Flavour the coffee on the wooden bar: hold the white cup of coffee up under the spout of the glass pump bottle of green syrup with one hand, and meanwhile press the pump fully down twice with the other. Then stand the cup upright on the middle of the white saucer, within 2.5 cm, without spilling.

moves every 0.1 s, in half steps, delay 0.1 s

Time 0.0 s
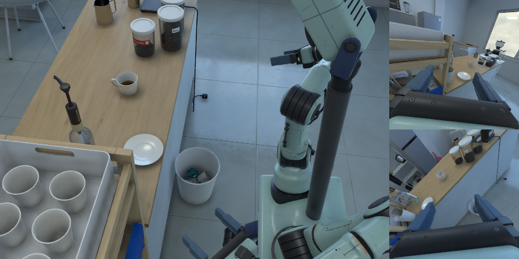C549 R578710512426554540562531572094e576683429 L508706353433507574575501567094e610686346

hold
R500494500 L500494500
R498480501e498480501 L498480501e506488490
R498462501e495458503 L497460499e507474487
R496446500501500502500e493442504 L496442500501500502500e507462487
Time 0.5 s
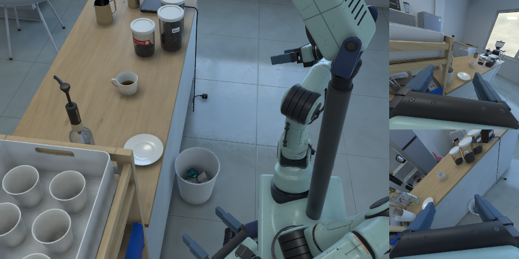C549 R578708512426554540562531572094e576682429 L508704353433507574574501567094e611685345

R494442501e491440505 L494440501e504460495
R496446500e492442506 L496444502e504462498
R500452500e490442507 L500452500e501464502
R502460499e489444510 L502462499e498468505
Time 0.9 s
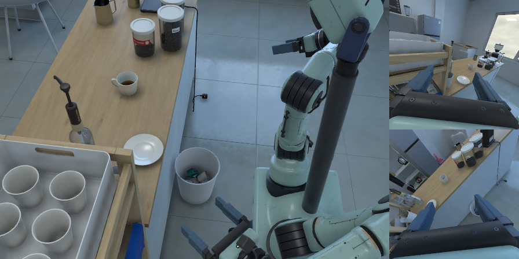C549 R578697512425553541562531572094e574671430 L507693353433506574574502567094e612678344

R502472499499500498500e489450510 L502476499499500498500e500476509
L503492501
R504498500 L504502500
L506504499
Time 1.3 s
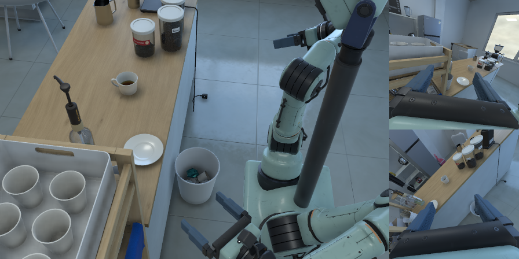C549 R577693512426554540562531572094e572662431 L507689354433507574574501567094e612674345

hold
hold
hold
R479506504
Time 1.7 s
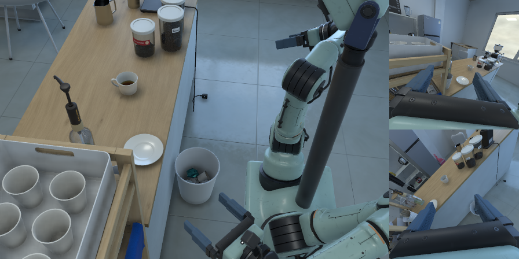C549 R579693512426554540562531572094e573662431 L508689353433507574574501567094e612674345

R469516505502498499500
R445528511502496499500
R422538514504494500500
R402546520504494500500
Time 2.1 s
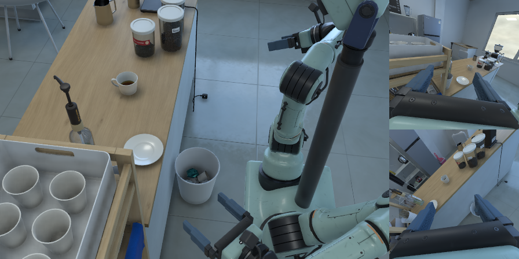C549 R571696513425554540561530574094e571663430 L508689353433507574574501567094e612674345

R393550520504494500500e476510483
R391550521504494500500e477508490
R392550523504494500500e482506496
R392548527506494499500e491500505
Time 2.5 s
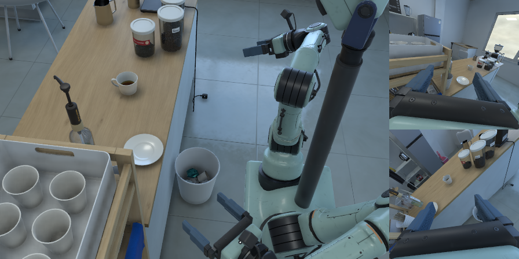C549 R552705517424553538557528577094e567665427 L508689353433507574574501567094e612674345

R390546531506492499500e497496515
R389542533506492499500e499492528
R389542533504492500500e501492536
R391546530504494500500e502490542
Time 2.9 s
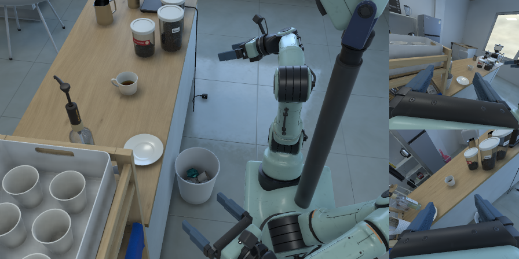C549 R531714523422552536554525581094e566664429 L508689353433507574574501567094e612674345

R392554523505494502500e503490548
R394560517507492501500e503490557
R395566514506492499500e502490569
R397566515506492499500e502494582
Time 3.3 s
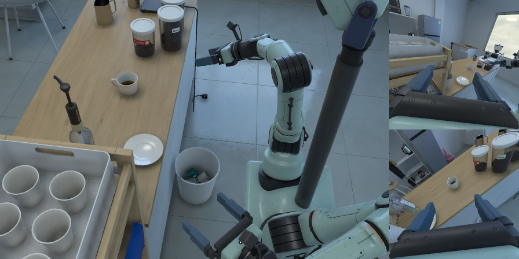C549 R509726527421551533549521584094e566662442 L508689353433507574574501567094e612674345

R398564517507492501500e504496597
R397562522509490500500e508504615
R398560524509490500500e515512632
R409552525506490499500e524522636
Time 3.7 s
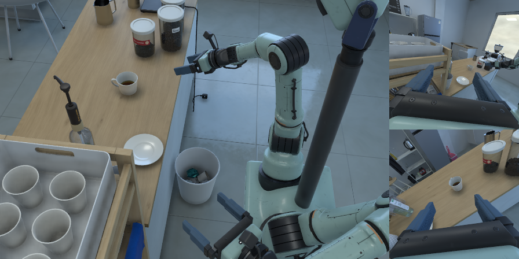C549 R490738531419550531544517588094e568662462 L508689353433507574574501567094e612674345

R423544525504492500500
R430536525507492501500
R431540527507492501500
R426548527507490501500
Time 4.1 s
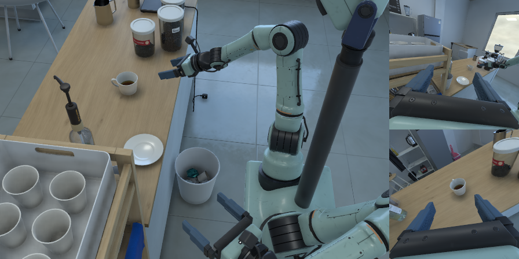C549 R476745535417548529539514591094e576671489 L508689353433507574574501567094e612674345

R422562532508486498500
R416570537512484496500
R420574546514482497500e446592582
R429576550515480499500e456602580
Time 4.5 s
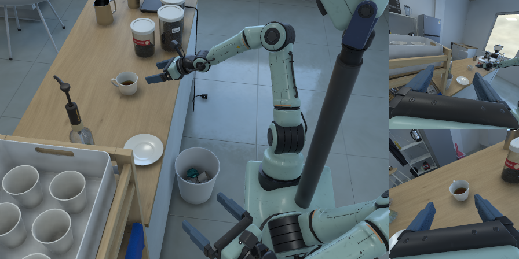C549 R461757542415548523530507595094e569686508 L508689353433507574574501567094e612674345

R446568548513480500500e475602574
R462550540511484499500e489588557
R478530527e499560537
R491516514504496500500e502530517
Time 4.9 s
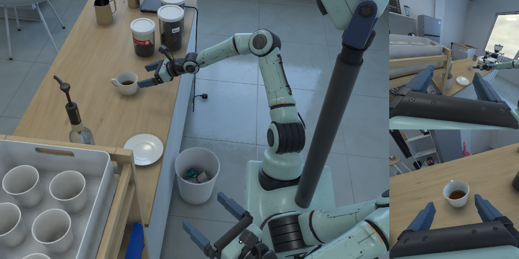C549 R453766548414547517520501598094e566700517 L508689353433507574574501567094e612674345

Re501510506
hold
hold
hold
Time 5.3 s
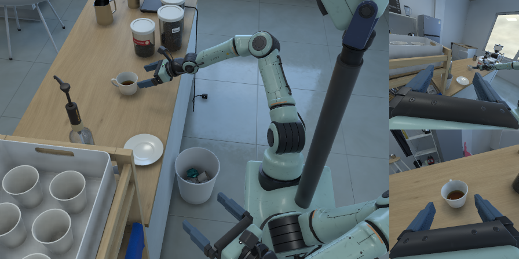C549 R452768549413547517519500598094e566704520 L508689353433507574574501567094e612674345

R492512502
R482524505
R469542510
R460552514
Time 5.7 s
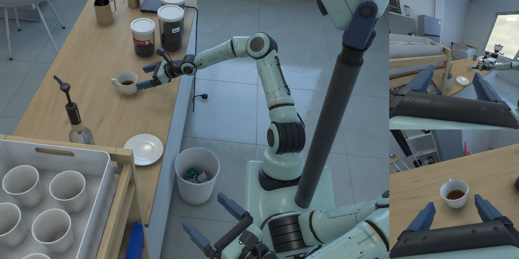C549 R450771550413547517519500598094e564705520 L508689353433507574574501567094e612674345

R456550514
R455538512
R455528510500502500500
R455524510
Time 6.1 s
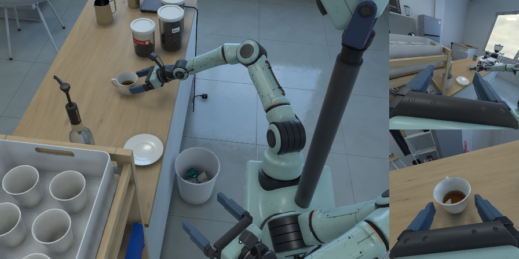C549 R442779552413547517519500598094e557715522 L508689353433507574574501567094e612674345

R459520508
R468518508
R480510506
R492506502
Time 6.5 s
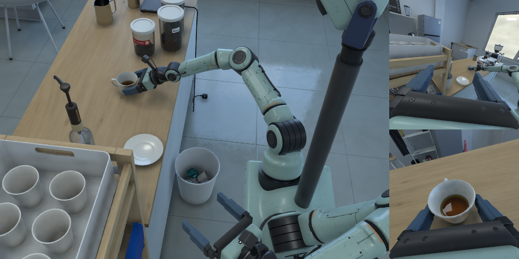C549 R435783554414547518520500598094e551723522 L508689353433507574574501567094e612674345

hold
hold
hold
R500500500500500500460
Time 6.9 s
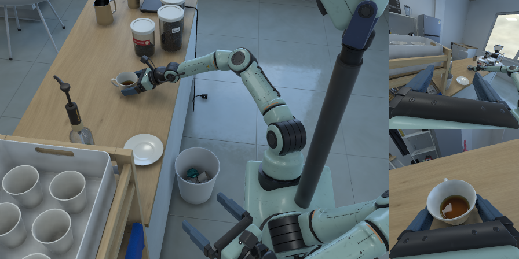C549 R434783554414547518520500598094e550724522 L508689353433507574574501567094e612674345

R500500500500500500460
R501500502500500500490
R501500502500500500490
R501496502498500501490 L498498501
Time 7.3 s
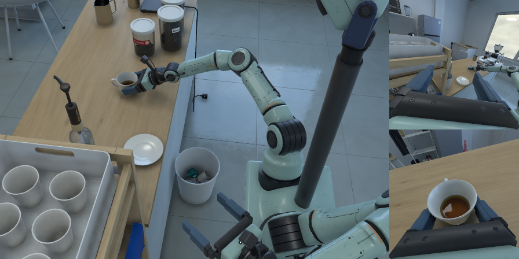C549 R434783554413547518520500598083e550724522 L508689353433507574574501567094e612674345

R500482500 L492490511500498500500
R497464495500498500500 L481480524499496498500
R487434480500496500500 L466464543499494498500
R479418459500492500500 L451450557499490498500
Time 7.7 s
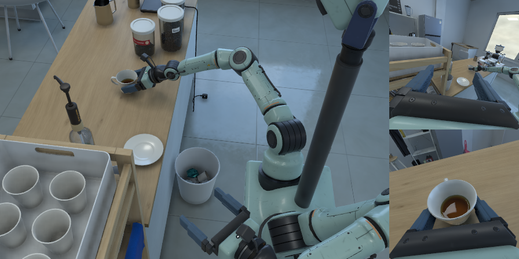C549 R434779553413547517519500598083e551724522 L506687356432508573573501568094e612674346

R465412433500486500500 L438440571498488496500
R456422412500482500500 L433436578498488496500
R450428400500480500500 L430436582498488496500
R449430398501478502500 L429440584499486498500
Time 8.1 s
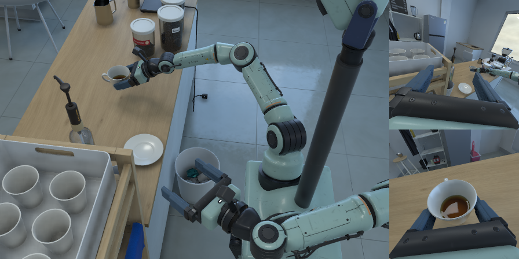C549 R428764541412547509511500599083e550716520 L494676369428510568569500573094e609671349

R448430396501478502500e467484476 L427444585499484498500
R450432400500478500500e464486474 L426450588499486498500
R449430398500480500500e460488471 L423458590498486496500
R449430398498478501500e458494472 L421464591498486496500
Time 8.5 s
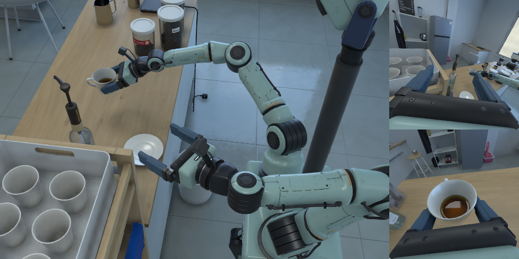C549 R417750519412548496495500600083e543712514 L479665387422513561561500579094e599666354

R449432398499478503500e455496470 L419472592499484498500
R450434400501478502500e449500463 L419480595499484498500
R449432398501480502500e444502457 L421492595499484498500
R452432399500480500500 L420502594498486496500
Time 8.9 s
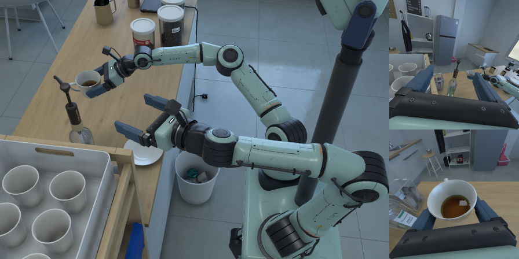C549 R407738500413547483481500598083e533712508 L464661405416515552553500585094e586662360

R452432403498480501500 L420510594499486498500
R455440410500482500500 L419518592499486498500
R465454428500486500500 L422526593499486498500
R478466449501490502500 L424532592498486496500
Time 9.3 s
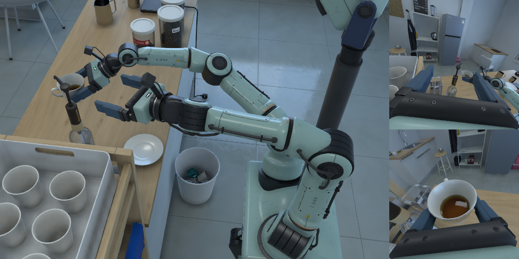C549 R399727483416547473470500595083e522713497 L449664422412517545545500589094e572661375

R490480476 L424540592498486496500
L423544594498486496500
L426546588498488496500
R500498500 L432544581498488496500
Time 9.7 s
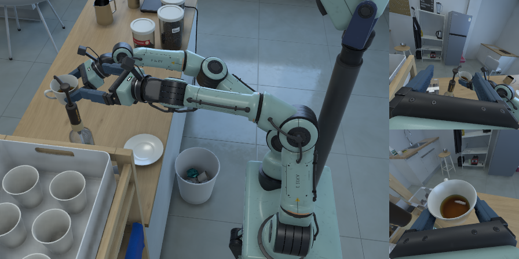C549 R398724480416547472468500595083e520713494 L435671439409520537537500593094e560670400

L447536562
L464526544500494500500
L482514521500496500500
L493506508
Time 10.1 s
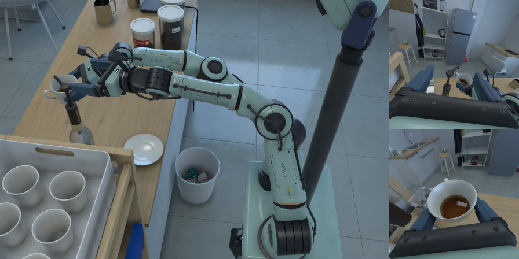C549 R398724480416547472468500595083e520713494 L427676448408521533533499594094e553678411

hold
hold
hold
R501494488 L488504502500502500460
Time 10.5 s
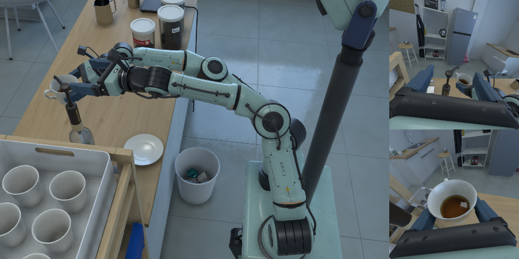C549 R398724480416547472468500595083e520713494 L427677449408521532533500595094e552680413

R500488475 L473506505500502500460
R500482457 L458512506498500501460
R497480447 L452514507498500501460
R498480449 L448514509500500500464
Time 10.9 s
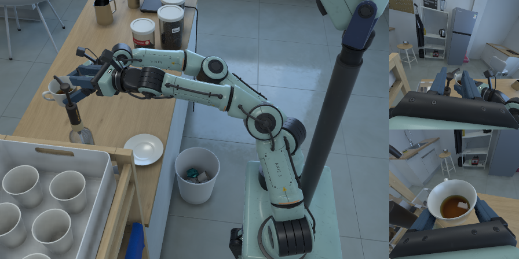C549 R398722474416547472468500595083e520711492 L420679450408521532533501594014e545683414

R500482462 L448514509
R501490477 L459522508
L471532506
L486536503
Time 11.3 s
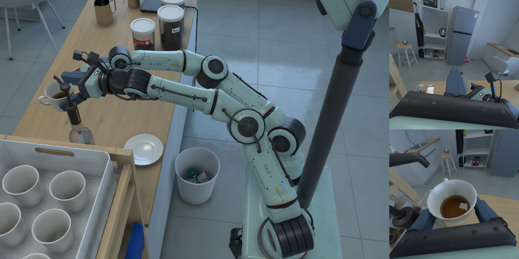C549 R397720469416547472468500595083e520709490 L413682451408522532533500594000e538687414

L496538500
L500538500
L500540500
L498548501
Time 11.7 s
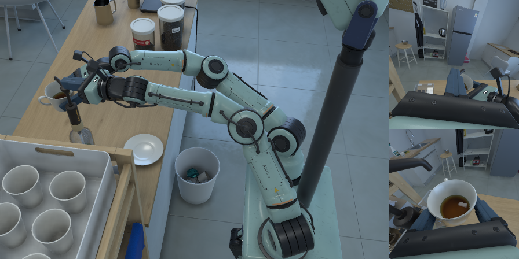C549 R398720468416547471468500595083e520709490 L412689451408520532533500594000e538687414

L498550501
L498550501
L497548499
L497538499
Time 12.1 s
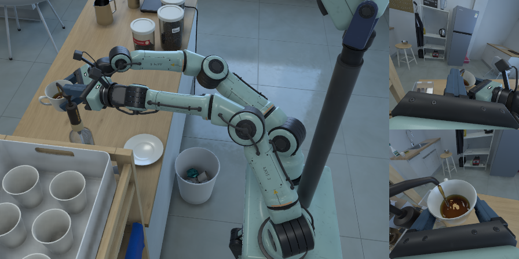C549 R398720468416547472468500595083e520709490 L412694451407519532533500594000e537684411

hold
L498524501
hold
hold
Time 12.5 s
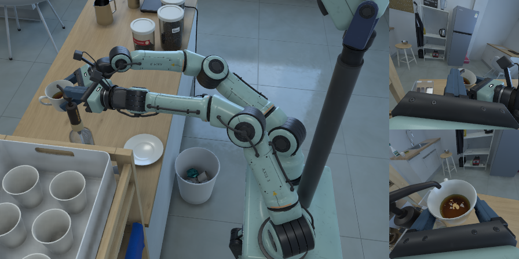C549 R398720468416547472468500595083e520709490 L412695451407519532533500594000e537683409

hold
hold
R496500502
R495500503
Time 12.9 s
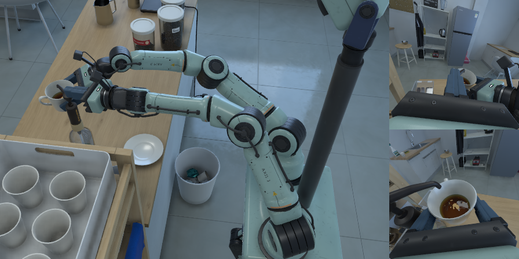C549 R398720469416547472468500595083e520709490 L412695451407519532533500594000e537683409

hold
R496500500
hold
hold
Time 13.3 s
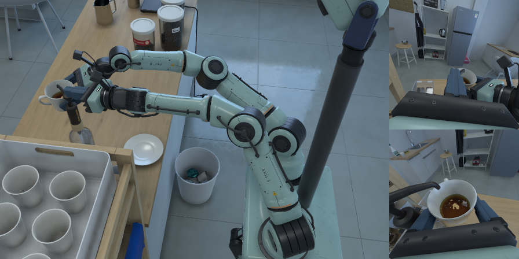C549 R397720469416547472468500595083e519709490 L412695451407519532533500594000e537683409

hold
L496508502
L496492502
L496470502
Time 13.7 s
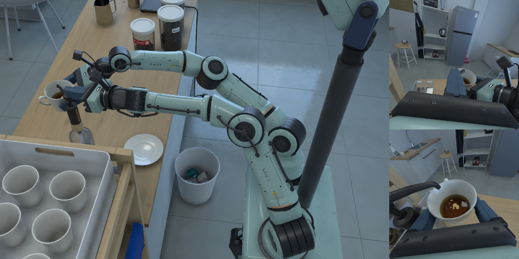C549 R397720469416547472468500595083e519709490 L412694451407519532533500594000e538685411

L498456501
L500454500
L500460500
L500476500
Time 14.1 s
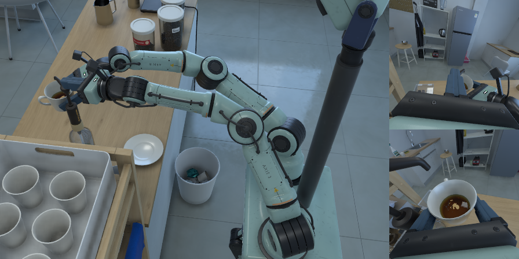C549 R397720469416547472468500595083e519709490 L411686452408521533533500594000e537687414

hold
hold
hold
L501512502
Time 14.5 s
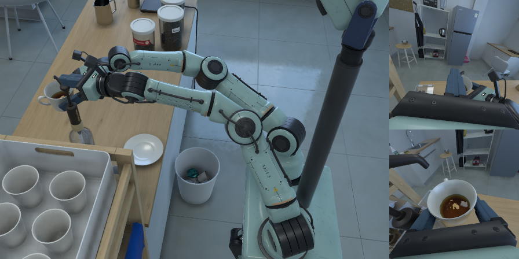C549 R397720469416547472468500595083e519709490 L411684451408521532533500594000e536688414

L501524502
L501536502
L502540499501500502500
L500550500
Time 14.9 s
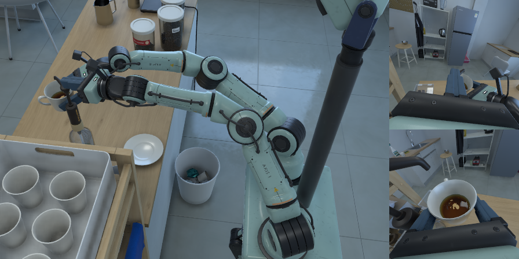C549 R397720469416547471468500595083e519709490 L412687452408520533533500594000e537688414

L498552501
L498552501
L498550501
L497540499498500496500
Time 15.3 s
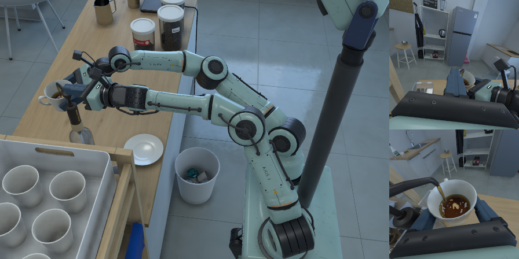C549 R397720469416547472468500595083e519709490 L412694452407518532533500594000e538684410

hold
hold
hold
hold
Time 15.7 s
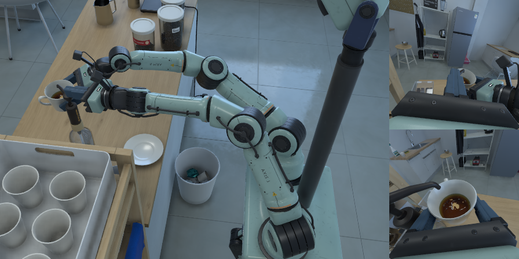C549 R397720469416547472468500595083e519709490 L412695452407518532533500594000e537683409

hold
hold
hold
hold
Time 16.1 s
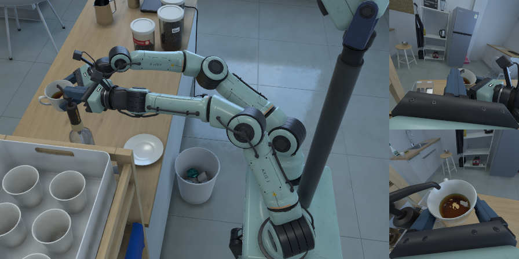C549 R397720469416547472468500595083e519709490 L412695452407518532533500594000e537683409

hold
L496508500
L496490500
L496464502
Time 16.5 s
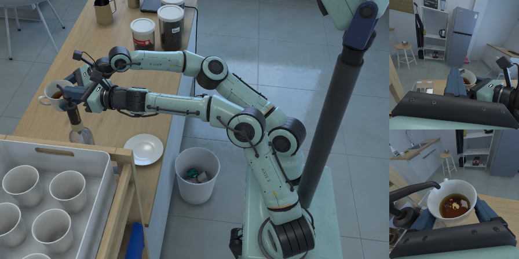C549 R397720469416547472468500595083e519709490 L411693451407518532533500594000e538684411

L503448501
L516440496
R499500503 L533438490499500498540
R498504514 L557440479499500498540
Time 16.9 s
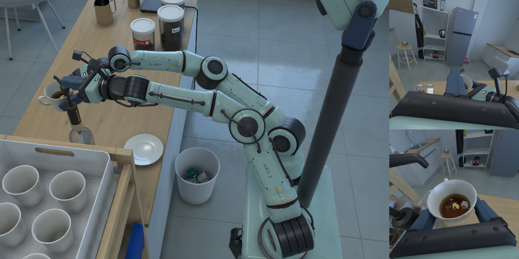C549 R397720469416547472468500595083e519709490 L414683451408520533533500594019e540686414

R504512529 L576448472500500500540
R520530543 L572464474500500500540
R543546548 L553478481500500500535
R570558535500498500500 L528488490
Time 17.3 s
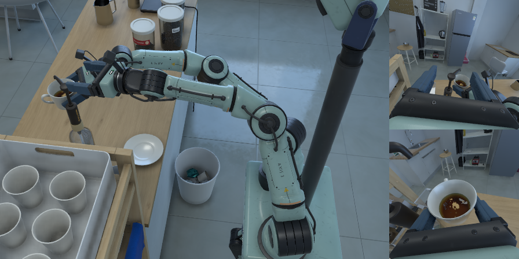C549 R399723474416547472468500595083e520710493 L425676447408520533533500594093e550680412

R591564518
R603568503
R606572496
R605576493499498498500
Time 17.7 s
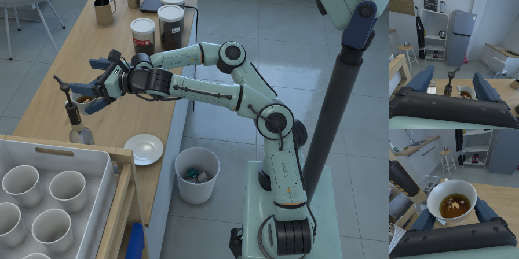C549 R418737477416547471467500595083e540704509 L428675446408520533533500594094e554678411

R602578492
R597580487500496500500
R595582484
R591584480e528452476
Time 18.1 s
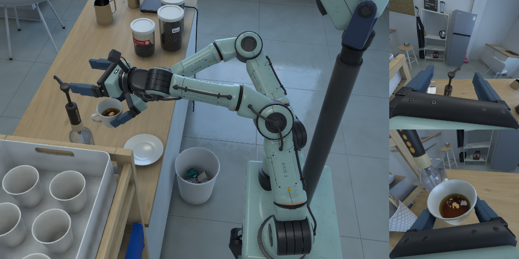C549 R436752476417547470466500594083e552696510 L428675446408520533533500594094e554678411

R587584477499498498500e513458473
R581584478e503474480
R575578479e496488488
R559562483
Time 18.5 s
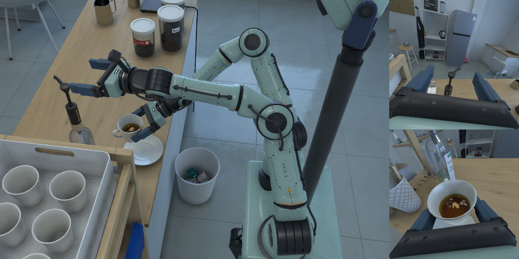C549 R450766472417547469465500594083e554690506 L428675446408520533533500594094e554678411

R540542486
R520522492
hold
R502500499500498500500
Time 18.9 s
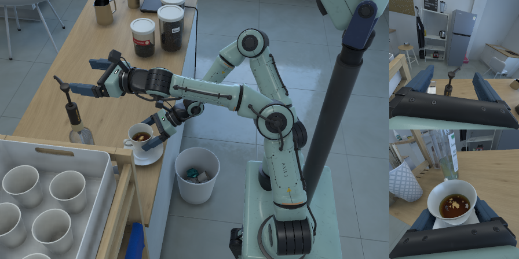C549 R457773470417547469465500594083e553690506 L428675446408520533533500594094e554678411

hold
hold
hold
R500500500
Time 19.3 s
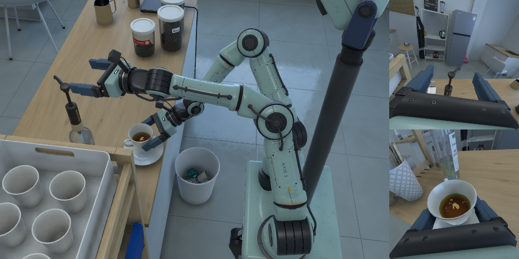C549 R457773470418547468464500593083e553690506 L428675446408520533533500594094e554678411

hold
hold
hold
hold
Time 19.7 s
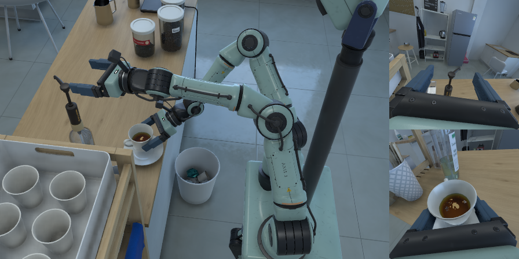C549 R457773470418547468464500593083e553690506 L428675446408520533533500594094e554678411

hold
hold
hold
hold
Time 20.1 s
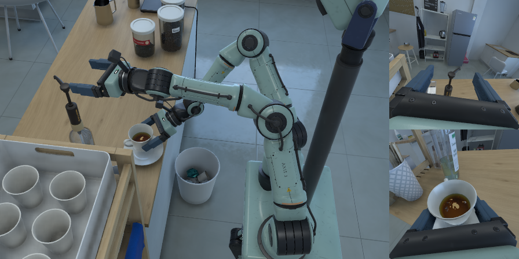C549 R457773470418547468464500593083e553690506 L428675446408520533533500594094e554678411

hold
hold
R502510499
R503522496
